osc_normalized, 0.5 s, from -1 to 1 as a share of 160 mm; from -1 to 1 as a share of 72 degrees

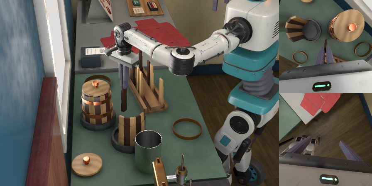R 381 -318 321, 0 0 -100, 0 -100 0, 128. L 390 519 211, 1 0 -100, 100 -2 1, 7. Base. Camera -516 1555 1130, 51 -64 -57, -78 -62 0

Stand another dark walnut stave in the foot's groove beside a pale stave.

[0.000, 0.000, 0.000, 0.000, 0.000, 0.000, -1.00, -0.348, 0.518, 0.009, -0.006, 0.001, 0.640, 1.00, 0.000, 0.000, 0.000]
